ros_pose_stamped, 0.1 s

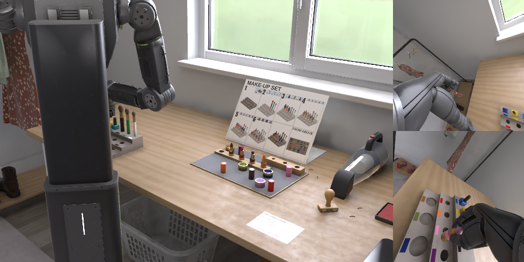R 451 -43 869, -1 0 -100, 98 19 -1, 8, tips 13 28 105, 20 50 105, 6 48 106, -8 36 48, -18 35 43. L 547 32 1351, 0 0 -100, -100 0 0, 81, tips 13 10 103, 18 -89 104, 3 -90 105, -11 -90 102, -24 -88 86. Base. Camera -1330 -223 1511, 92 -12 -36, -13 -99 0
right_pose: {position: {x: 0.4510, y: -0.0432, z: 0.8687}, orientation: {x: -0.636, y: -0.772, z: 0.003, w: 0.001}}
right_gripper: {position: 0.0084}
right_thumb: {thumb_x: 0.0131, thumb_y: 0.0282, thumb_z: 0.1047}
right_index: {index_x: 0.0196, index_y: 0.0502, index_z: 0.1053}
right_middle: {middle_x: 0.0057, middle_y: 0.0482, middle_z: 0.1056}
right_ring: {ring_x: -0.0082, ring_y: 0.0355, ring_z: 0.0476}
right_little: {little_x: -0.0185, little_y: 0.0352, little_z: 0.0432}
left_pose: {position: {x: 0.5469, y: 0.0321, z: 1.3510}, orientation: {x: 0.707, y: -0.707, z: -0.001, w: 0.000}}
left_gripper: {position: 0.0806}
left_thumb: {thumb_x: 0.0127, thumb_y: 0.0103, thumb_z: 0.1033}
left_index: {index_x: 0.0177, index_y: -0.0890, index_z: 0.1043}
left_middle: {middle_x: 0.0033, middle_y: -0.0895, middle_z: 0.1053}
left_ring: {ring_x: -0.0105, ring_y: -0.0901, ring_z: 0.1021}
left_little: {little_x: -0.0236, little_y: -0.0879, little_z: 0.0857}
base: {forward: 0.0000, left: 0.0000, turn_left: 0.000}

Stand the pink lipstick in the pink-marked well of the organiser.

right_pose: {position: {x: 0.4767, y: -0.0391, z: 0.8512}, orientation: {x: -0.628, y: -0.778, z: -0.002, w: 0.000}}
right_gripper: {position: 0.0000}
right_thumb: {thumb_x: 0.0141, thumb_y: 0.0399, thumb_z: 0.1008}
right_index: {index_x: 0.0186, index_y: 0.0445, index_z: 0.1035}
right_middle: {middle_x: 0.0053, middle_y: 0.0421, middle_z: 0.1028}
right_ring: {ring_x: -0.0083, ring_y: 0.0357, ring_z: 0.0474}
right_little: {little_x: -0.0181, little_y: 0.0350, little_z: 0.0434}
left_pose: {position: {x: 0.5466, y: 0.0319, z: 1.3512}, orientation: {x: 0.707, y: -0.707, z: -0.002, w: 0.000}}
base: {forward: 0.0001, left: 0.0003, turn_left: 0.000}
